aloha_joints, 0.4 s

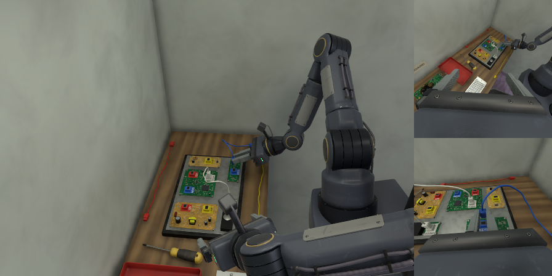R joints 102 45 30 128 -57 -46 157, 317 -494 874, 86 -23 -46, -26 -97 0, 14. L joints -9 11 -5 107 38 57 93, 429 61 1166, 14 -78 -61, -96 -27 13, 110. Torso joints 565. Base. Camera 496 543 1778, -6 -79 -61, -99 12 -5
[-0.165, 0.185, -0.081, 1.867, 0.670, 0.993, 1.617, 1.00, 1.785, 0.783, 0.523, 2.239, -0.996, -0.805, 2.735, 0.13, 0.565, 0.000, 0.000, 0.000]

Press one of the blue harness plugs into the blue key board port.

[-0.166, 0.185, -0.081, 1.867, 0.670, 0.993, 1.617, 1.00, 1.784, 0.799, 0.515, 2.235, -0.997, -0.812, 2.722, 0.00, 0.565, 0.000, 0.000, 0.000]
